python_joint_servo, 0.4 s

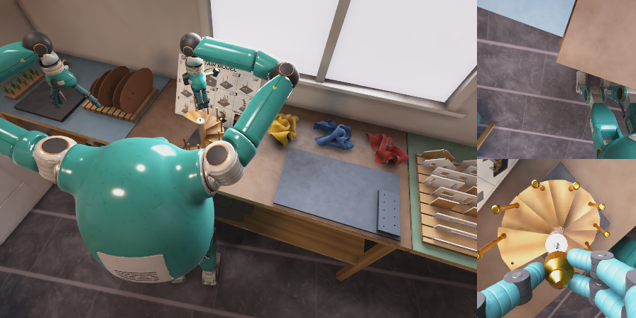R joints 107 61 -66 115 112 -96 -129, 370 -115 306, 0 1 -100, -87 -49 -1, 17, tips 0 -17 145, 12 17 146, -12 16 146. L joints 89 100 -51 123 -63 102 -40, 321 331 326, 0 0 -100, 0 -100 0, 126, tips 0 75 145, 12 -74 147, -12 -74 147. Torso joints 477. Base. Camera -369 -296 992, 57 3 -82, 5 -100 0
right.servo_j([1.870, 1.058, -1.159, 2.002, 1.954, -1.675, -2.259])
right.gripper.move(0.017)
right.move_thumb(0.000, -0.017, 0.145)
right.move_index(0.012, 0.017, 0.146)
right.move_middle(-0.012, 0.016, 0.146)
left.servo_j([1.560, 1.743, -0.898, 2.150, -1.094, 1.780, -0.698])
left.gripper.move(0.126)
left.move_thumb(0.000, 0.075, 0.145)
left.move_index(0.012, -0.074, 0.147)
left.move_middle(-0.012, -0.074, 0.147)
torso.move(0.477)
base.move(0.000, 0.000, 0.000)

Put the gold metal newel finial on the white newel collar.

right.servo_j([1.855, 1.052, -1.165, 2.014, 1.937, -1.661, -2.250])
right.gripper.move(0.002)
right.move_thumb(0.000, -0.007, 0.141)
right.move_index(0.012, 0.009, 0.143)
right.move_middle(-0.012, 0.009, 0.144)
